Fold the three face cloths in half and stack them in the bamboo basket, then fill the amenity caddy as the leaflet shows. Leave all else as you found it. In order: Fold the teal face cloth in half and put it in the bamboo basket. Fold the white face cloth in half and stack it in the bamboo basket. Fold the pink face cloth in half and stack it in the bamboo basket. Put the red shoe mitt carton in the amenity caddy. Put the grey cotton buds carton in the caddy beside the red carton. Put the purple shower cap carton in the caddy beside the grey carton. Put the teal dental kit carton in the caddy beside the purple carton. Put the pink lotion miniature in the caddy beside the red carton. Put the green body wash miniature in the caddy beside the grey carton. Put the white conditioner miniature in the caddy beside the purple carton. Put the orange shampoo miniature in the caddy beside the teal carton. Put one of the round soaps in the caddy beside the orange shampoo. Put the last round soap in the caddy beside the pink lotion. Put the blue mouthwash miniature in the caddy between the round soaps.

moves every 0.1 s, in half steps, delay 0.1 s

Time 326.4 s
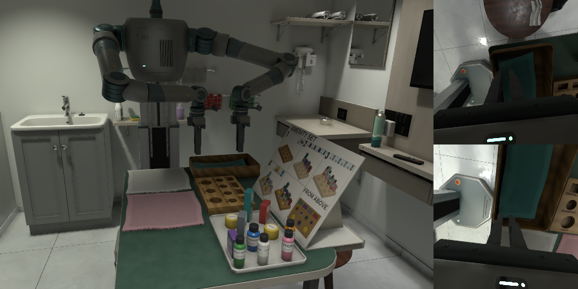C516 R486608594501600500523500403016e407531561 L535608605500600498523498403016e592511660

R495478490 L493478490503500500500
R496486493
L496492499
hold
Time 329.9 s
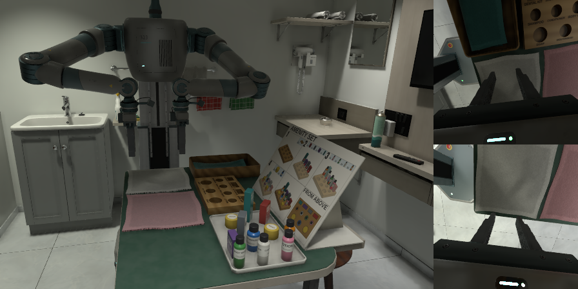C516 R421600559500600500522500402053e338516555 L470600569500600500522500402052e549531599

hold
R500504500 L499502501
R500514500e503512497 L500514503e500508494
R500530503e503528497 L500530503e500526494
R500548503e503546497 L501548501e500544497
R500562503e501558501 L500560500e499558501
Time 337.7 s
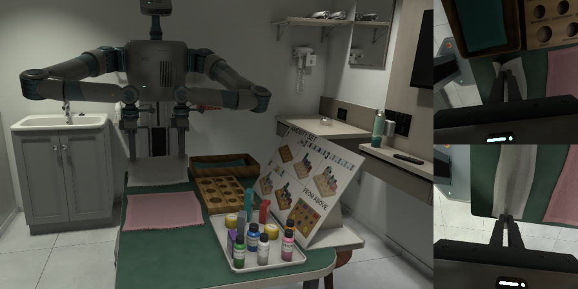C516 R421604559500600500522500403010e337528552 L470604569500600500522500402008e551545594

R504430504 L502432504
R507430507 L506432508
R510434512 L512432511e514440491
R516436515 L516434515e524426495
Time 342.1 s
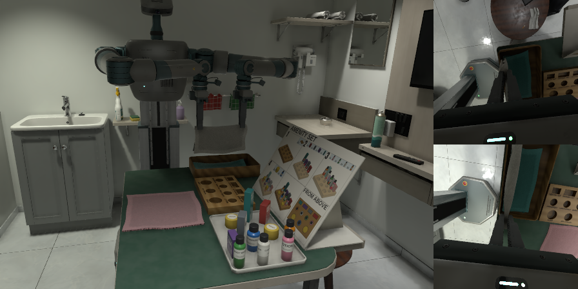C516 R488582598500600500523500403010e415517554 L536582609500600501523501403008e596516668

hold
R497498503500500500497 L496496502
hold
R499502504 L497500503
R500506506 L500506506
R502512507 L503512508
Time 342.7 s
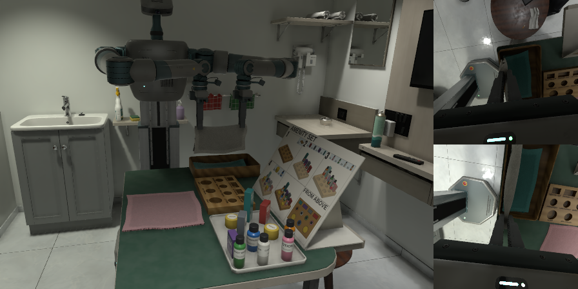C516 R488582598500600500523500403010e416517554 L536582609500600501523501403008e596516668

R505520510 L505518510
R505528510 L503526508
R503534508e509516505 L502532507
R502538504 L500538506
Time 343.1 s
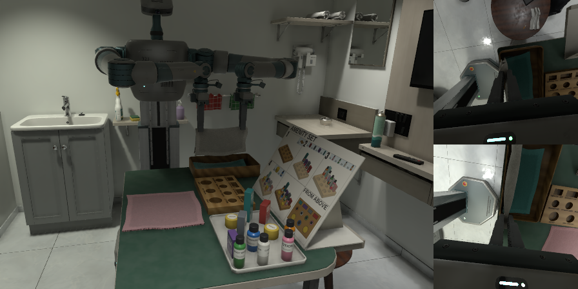C516 R489586599500600500523500403010e417520555 L537586610500600501523501403008e596517670

R499538501500500500497 L500538503
R497540500500500500497 L499538501
R497538500 L497538500
R498538496 L498538496500500500500
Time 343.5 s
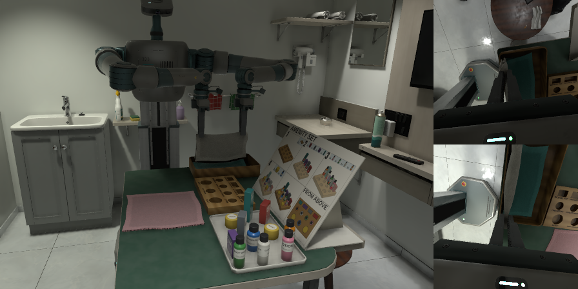C516 R489593599499600500523500403010e417523555 L538593611500600501523501403008e596519670

R500534489501500499497 L500534489501500501500
R502530480503500500500 L502530480
R504528476506500500500 L504528476504500501500
R505526474 L505526474
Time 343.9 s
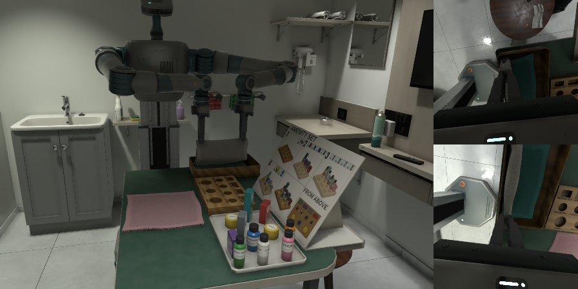C516 R490599597499600501523501403010e416527555 L538599608499600502523502403008e596521668

R505526474506500500500 L505526474506500500500
R505526474506500500497 L505526474507500501500
R503526473507500501497 L505526474507500501500
R503526473506500503497 L503526473506500503500
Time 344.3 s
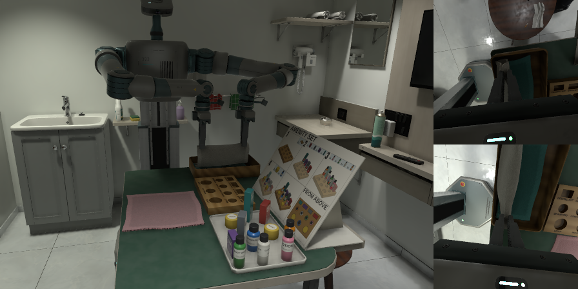C516 R491604592499600505523505403010e414531555 L539604604499600506523506403008e595525662

R503526473504500501497 L503524473504500501497
R505526474504500501497 L503524473504500501500
R505526474506500500497 L505524474506500500500
R505526474506500500497 L505526474
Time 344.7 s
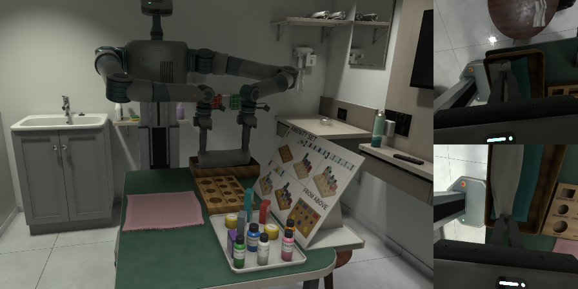C516 R492609587497600509523509403010e413534556 L540609599497600510523510403008e594528657

R505526474506500500497 L505526474503500500500
R503526473503500500497 L505526474503500500500
R505526474503500500497 L503526473503500500500
R505526474503500500497 L505526474503500500500
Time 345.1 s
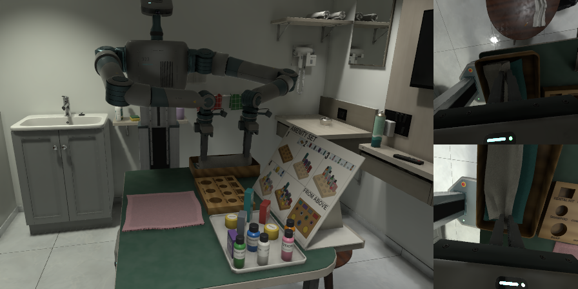C516 R493614583497599512523512403010e413537556 L541614594497599512523513403008e592531653

R505526474503500500497 L503528473503500500500
R503526473501500501497 L505526474
R503526473501500501497 L505524474501500501500
R504522476500500500497 L504520476
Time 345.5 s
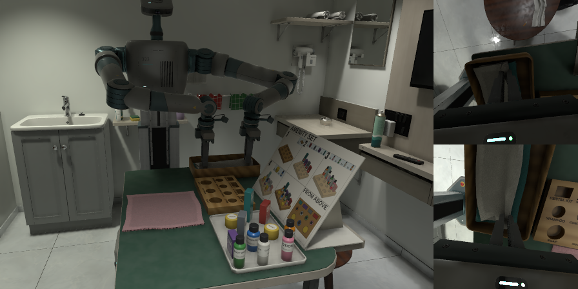C516 R494619578496599514523514404010e413539557 L542619589497599514523515404008e590534648

R504518479500500500497 L504518479500500500500
R504512482499500499497 L502514480
R501508484499500499497 L501508484
R500504489 L501504490
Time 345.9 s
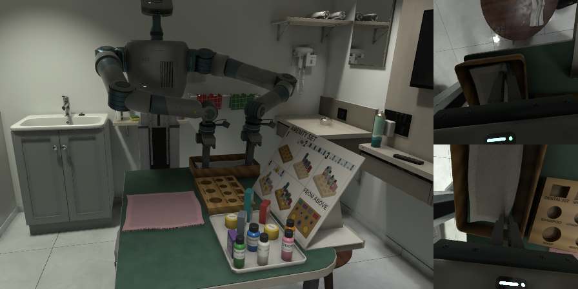C516 R495622574496599514523515404010e414541558 L543622585496599515523515404008e589536645

R497502494500500500500
hold
hold
hold
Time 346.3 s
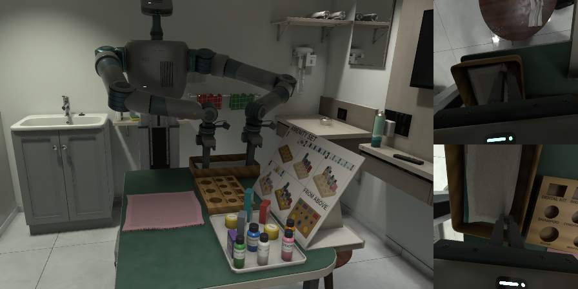C516 R495623573496599514523515404010e414541558 L544623584496599515523515404008e589536645

R499498501
R499498501500500500514 L499498501500500500515
hold
hold
hold
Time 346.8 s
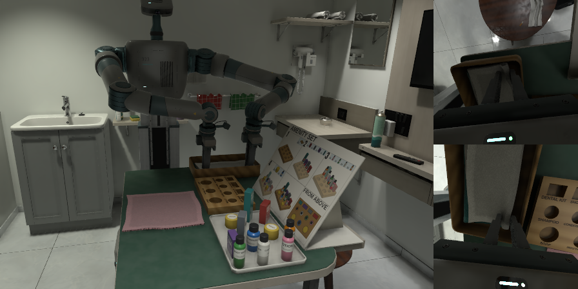C516 R496623573496599514523515404024e414541558 L544623584496599515523515404023e589536645

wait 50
R496498502
hold
hold
hold
R497488500499500499500 L497488500499500499500
R497478500496500499500 L499478499496500499500
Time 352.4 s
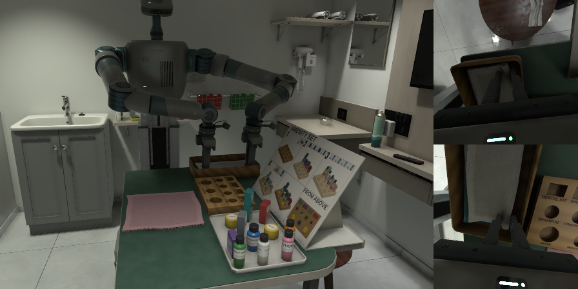C516 R495623573496599514523515404024e414541558 L544623584496599515523515404023e589536645

R499462499493500499500e501470490 L497464497493500499500e506480505
R499454499490500499500 L499452499491500497500
R499444499489500497500 L499444499490500496500
R499440499489500497500 L499440499490500496500
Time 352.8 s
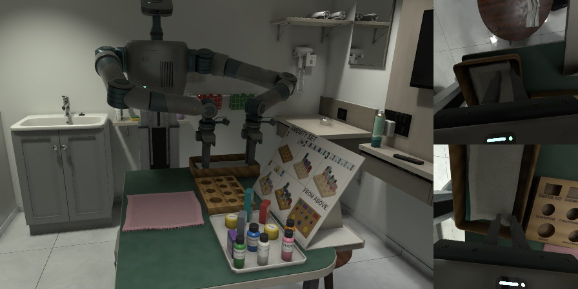C516 R495617572497599510523510403024e413535556 L544617584497599511523511403023e591532647

R497442500491500497500 L497444500491500497500
R499450501491500497500 L499450501491500497500
R497462503 L499460501493500499500
R499472501496500499500 L499470501
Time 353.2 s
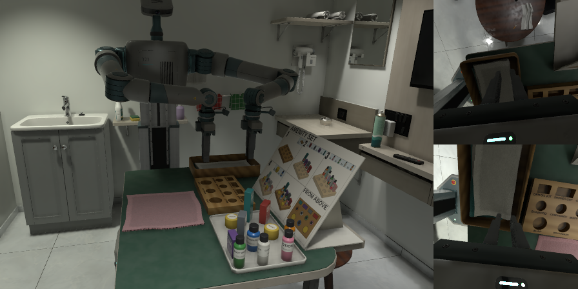C516 R495608572499600504523504403024e413530555 L544608583499600505523505403023e592528650

R497482503
R499490501
hold
hold
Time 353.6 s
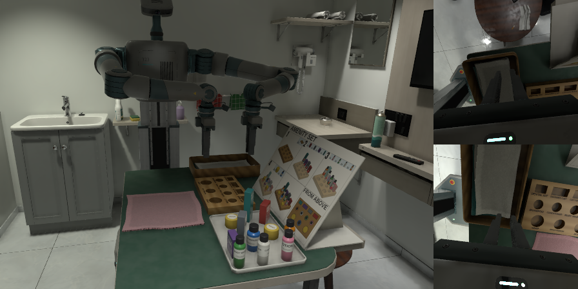C516 R495605572499600503523503403024e413529554 L544605583499600504523504403023e592528650

hold
R486496495499500499529 L486494495499500499529
R470494485 L470492485
R448492470 L448490470497500500500
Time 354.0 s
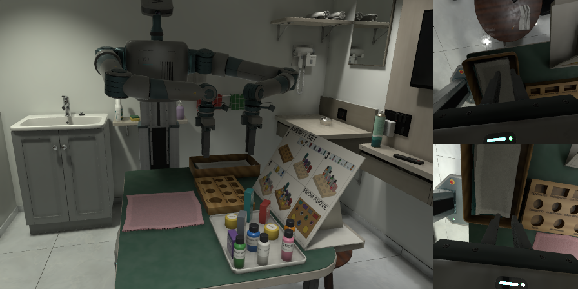C516 R494605571499600502523502403053e411528553 L542605582499600503523503403052e592528649

R431490460e436486475 L432490458
R419490449497500500500 L421490447
R415490442 L413490440499500499500
R412492436 L413490435
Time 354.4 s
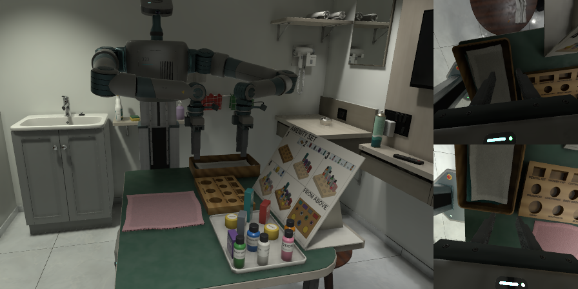C516 R481603563500600501523501403053e398526549 L530603574499600503523503403052e587532635

R413492432 L412492430496500499500
R416494426497500500500 L416494426e445514404
R419496423 L419496423e441510405
R423498419 L424498420
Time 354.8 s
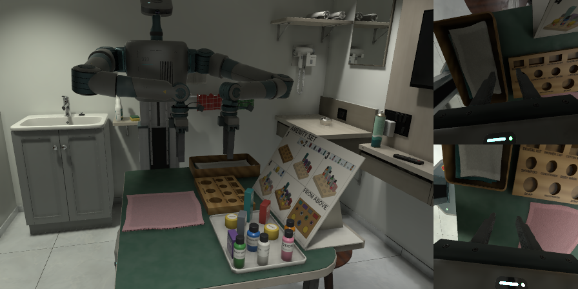C516 R467603550500600500523500403053e383524546 L516603561500600501523501403052e577534619

R427500417 L428500416
R431502416500502500500 L431502413497502500500
R435504411 L435504408
R438506408 L439506407497502500500
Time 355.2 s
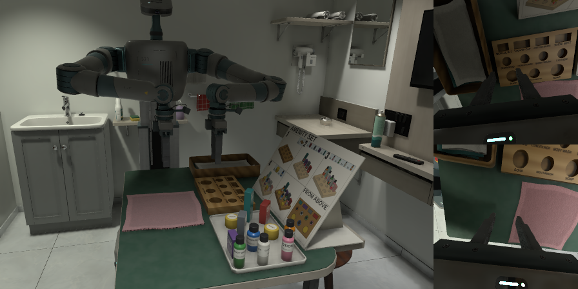C516 R455603535500600500523500403053e371524545 L504603546500600501522501403052e565536604

R442508407e470498499 L444508405
R448510407499502499500e475498501 L446510405499502499500
R451510404 L451512404
R453514404 L453514401
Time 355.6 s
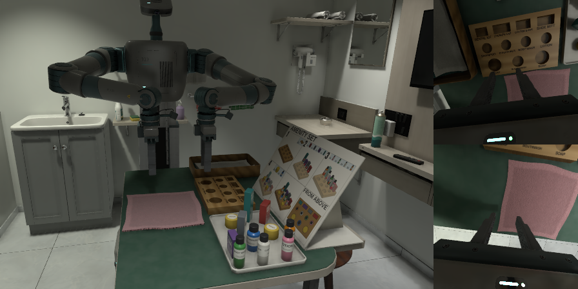C516 R446605518500600500522500402053e366523546 L494605529500600501521501402052e551537592

R456520404499502501500 L459520401497502500500
R463530408 L466530405
R472540416 L473542412497502500500
R481546430497502500500 L481548427497502500500
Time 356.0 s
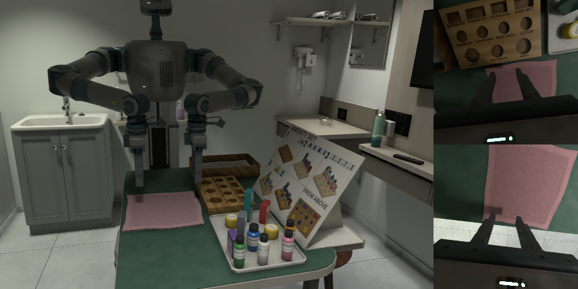C516 R439610502500600501521501402053e368526546 L488610512500600502521502402052e536537582

R487546444 L487546441
R492538459 L493538458
R496528472 L498528470
R497516486 L498516484
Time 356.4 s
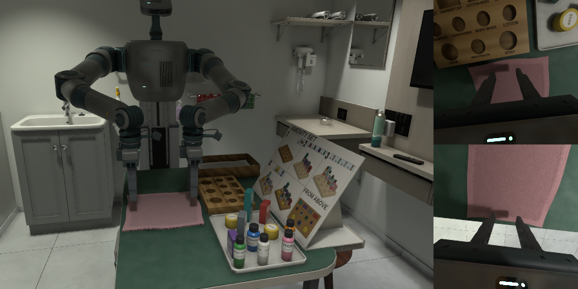C516 R437618493500600500520501402053e373531547 L486618503500600501520501402052e525539578

hold
hold
L500498503
hold
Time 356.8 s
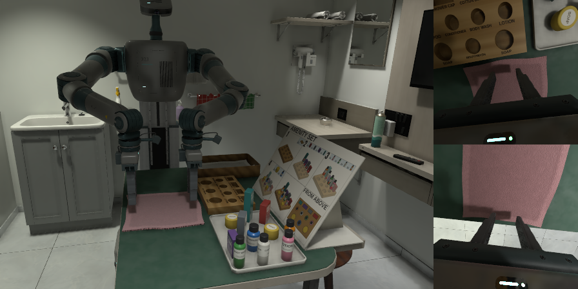C516 R437619492500600500520500402053e373532547 L486619502500600500520500402052e524540578

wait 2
R501498501 L500498503
L501498501
R503496503
hold
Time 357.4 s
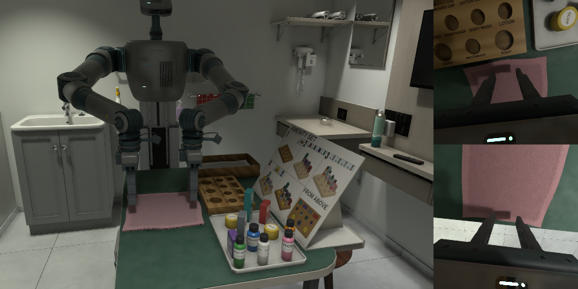C516 R437619492500600500520500402053e374532547 L486619502500600500520500402052e524540578

hold
R500498503
hold
R500502503 L500500503
R499506501 L500506503
R499514501 L500514506
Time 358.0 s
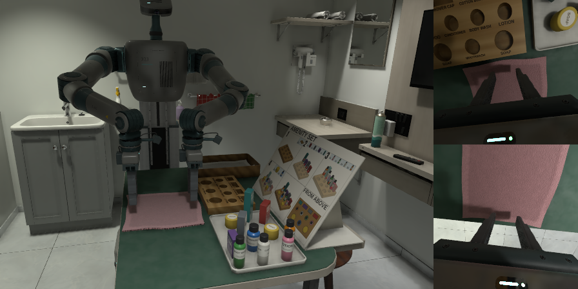C516 R438619492500600500520500402053e374532547 L486619502500600500520500402052e524540578

R497520503500502500500 L500520506
R499526504 L499526504
R499532504 L500530503
R499532504e520516505 L500530503
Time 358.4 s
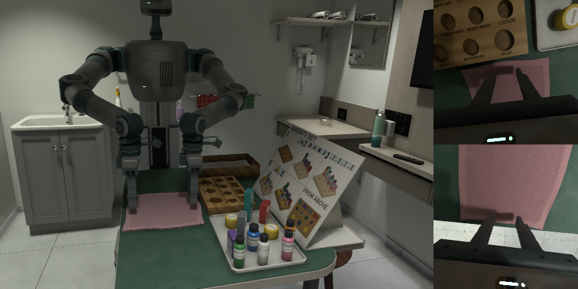C516 R438624492500600500519500402053e375535547 L486624502500600500520501402052e523542578

R497528503 L502528504
R499522501 L500522503
R500516503 L500518503
R500510503 L500510503500502500500
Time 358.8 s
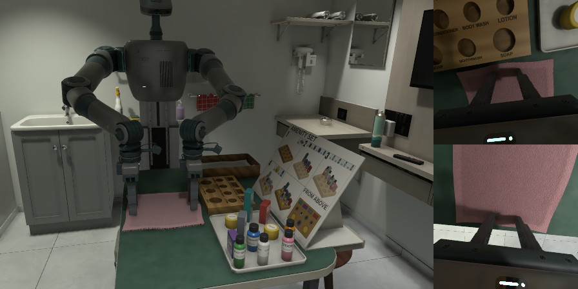C516 R437628492500600500519500402053e377536548 L486628502500600500520500402052e522544579

hold
hold
hold
R500500503500500500497 L499500504500500500497
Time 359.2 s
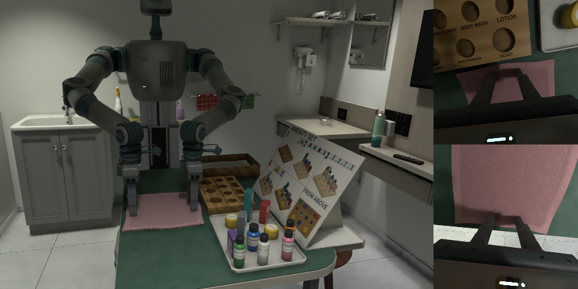C516 R437629492500600500519500402053e377537548 L486629502500600500519500402052e521545579

hold
R500500503500500500497 L499500504500500500497
hold
R500500503500500500497 L500500503500500500497
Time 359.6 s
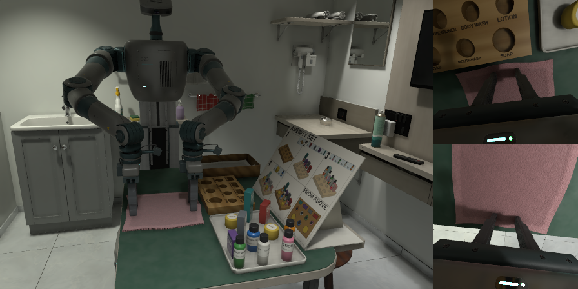C516 R437629492500600500519500402047e377537548 L486629502500600500519500402047e521545579

hold
R500500503500500500497 L500500503500500500497
hold
R499500501500500500497 L499500504500500500497
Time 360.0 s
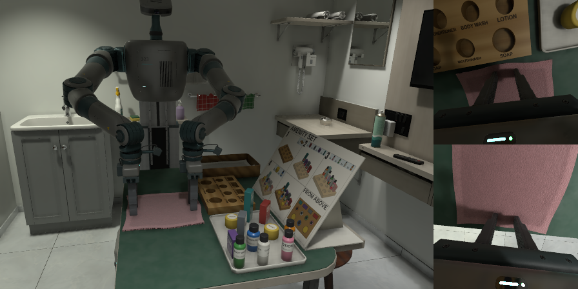C516 R437629492500600500519500402042e377537548 L486629502500600500519500402042e521545579

hold
R499500504500500500497 L499500504500500500497
hold
R499500504500500500497 L500500503500500500497
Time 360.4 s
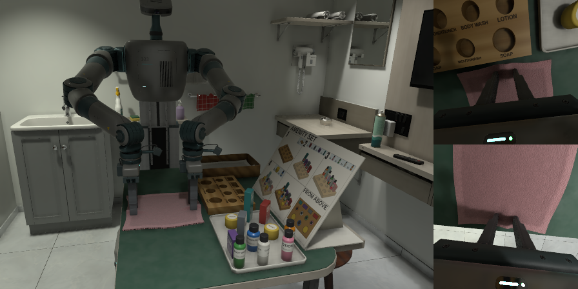C516 R437629492500600500520500402037e377537548 L486629502500600500519500402036e522545579

hold
R499500501500500500497 L500500503500500500497
hold
R499500501500500500497 L500500503500500500497
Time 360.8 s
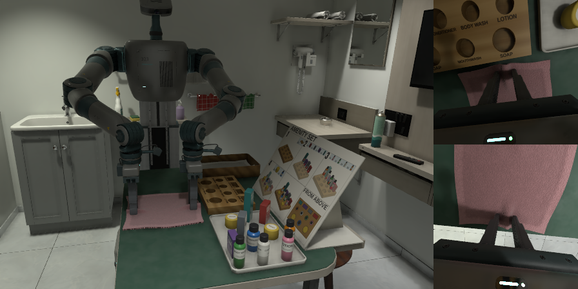C516 R437629492500600500520500402032e377537548 L486629502500600500519500402031e522545579

hold
R499500504500500500497 L499500504500500500497
hold
R497500503499500499497 L500500506501500499497
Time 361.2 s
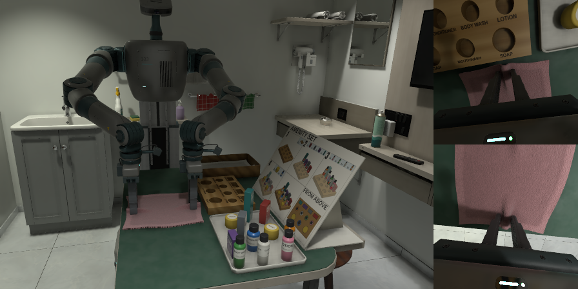C516 R437629492500600500520500402026e377537548 L486629502500600500520500402026e522545579

hold
R499500501500500500497 L500500503500500500497
hold
R500500503500500500497 L500502503500500500497
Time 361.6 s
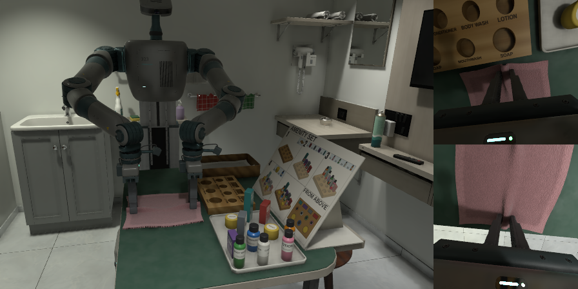C516 R437629492500600500520500402021e377537548 L486629502500600500520500402021e521545579

hold
R499500501500500500497 L500500503500500500497
hold
R499500501500500500497 L500500503500500500497
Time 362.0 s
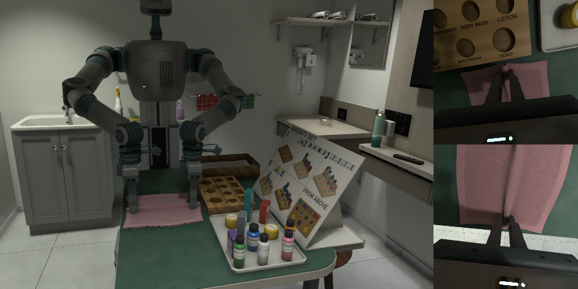C516 R437629492500600500520500402016e377537548 L486629502500600500520500402016e521545579

hold
R499500504500500500497 L500500506500500500497
hold
hold
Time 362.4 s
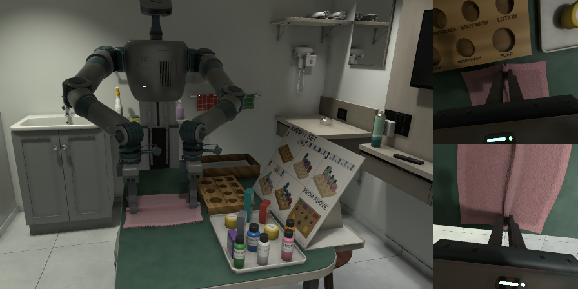C516 R437629492500600500520500402013e377537548 L486629502500600500520500402012e522545579

hold
R497500503500500500495 L500500503501500499495
R497498503 L500498503
hold
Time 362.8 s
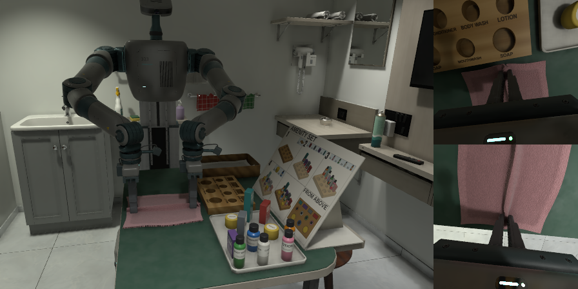C516 R437629492500600500520500402010e377537548 L486629502500600500520500402010e521545579

hold
R499498501499500501496 L500498503500500500497
hold
L502498504500500500497
R500496503 L500498503500500500497
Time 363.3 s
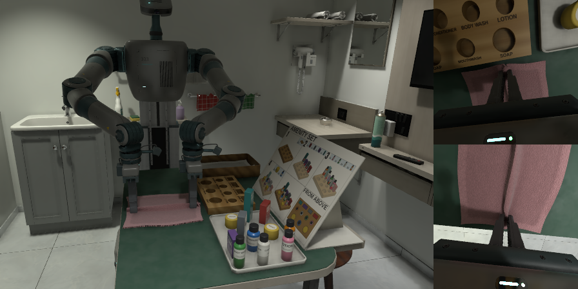C516 R437629492500600500520500402010e377537548 L486629502500600501520501402009e521544579

R500490503 L500490503500500500497
R500478503 L500480503500500500497
R499464504 L500464503500500500497
R499450504 L499450504
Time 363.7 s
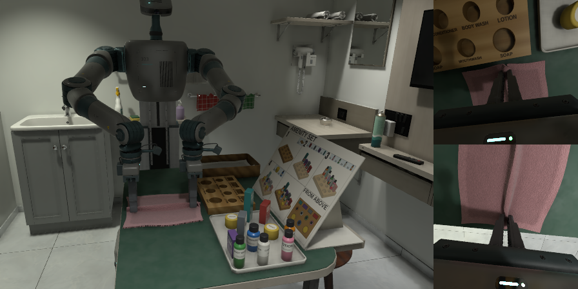C516 R437627492500600500520500402010e376535548 L486627502500600501520501402009e522543578

R499438504 L500438503500500500497
R499432501 L500432503
R500428503 L500430503
R500428503e500458492 L500430503
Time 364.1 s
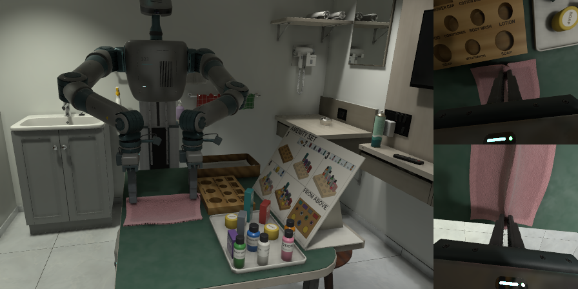C516 R437617492500600499520499402009e373530546 L486617502500600501520501402008e525538578

R500428503 L500428503
R500428503 L500428503
R500428503 L500428503
R499428504 L499428504
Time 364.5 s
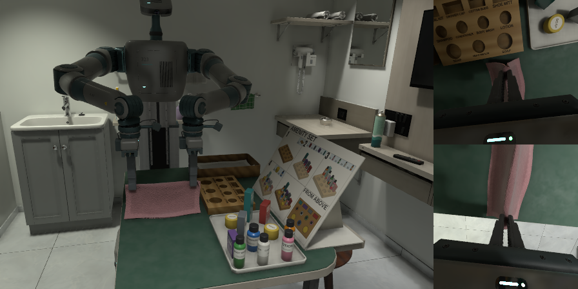C516 R438605492500600499520499402009e371522545 L486605502500600501520501402008e528532577

R500430508 L500428508
R503430514 L503430514
R506432522 L506432522
R508434529 L508436529500500500500
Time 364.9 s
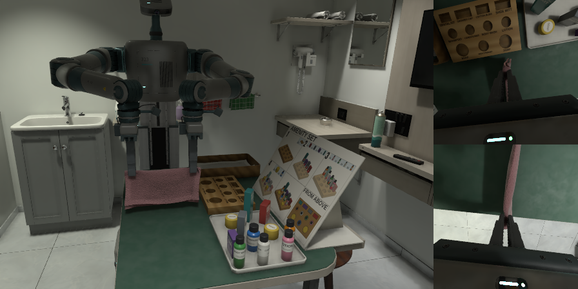C516 R438593493500600499520499402009e369516545 L487593504500600501520501402008e531526577

R511444541 L512444539
R514452549e496472499 L516452548
R520466557 L520466557
R524478562503498500500 L524478562
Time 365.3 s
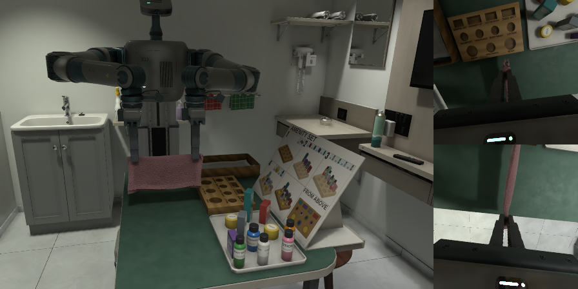C516 R440584500500600499520499402009e367511545 L489584510500600500520500402008e539523581

R529488563 L529486563
R532492563 L532492563
R534494563 L533492564501498501500
R534494563 L534494563
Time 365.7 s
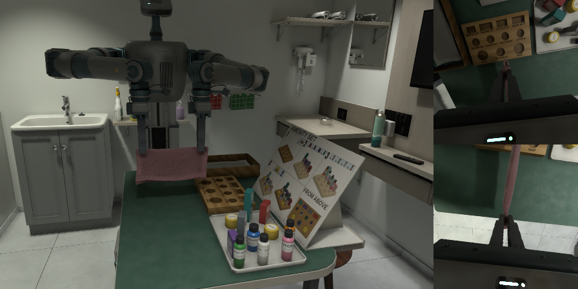C516 R445581510500600500520500402009e367510545 L494582520500600500520500402008e549523587

R536494561 L534494563
R536494561500498500500 L536494561
R536494561 L536494561
R537496560e528496499 L537494560
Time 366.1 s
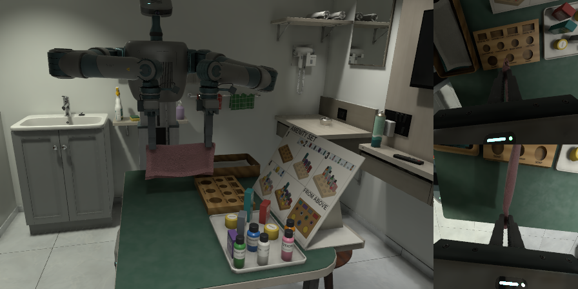C516 R452581521499600500521500402009e370510544 L500581531500600500520500402008e559524594

R537496560 L537496560501498499500
R538496558 L537496560
R537496560 L539498561
R537498557 L540496560
